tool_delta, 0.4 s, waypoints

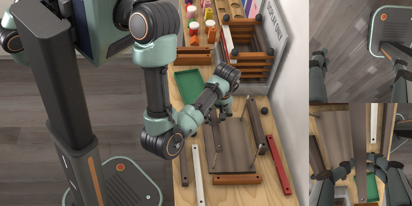R 229 1071 809, -3 100 0, -100 -3 -3, 17, tips 0 -18 145, 12 17 146, -12 17 146. L -407 1338 1059, 0 100 0, 66 0 -75, 126, tips 0 75 145, 12 -74 147, -12 -74 147. Base. Camera 2044, 1 77 64, 100 -1 0

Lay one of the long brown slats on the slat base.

R500498589500500500485t500528485i500477490m500477490 L500500500 B500500500
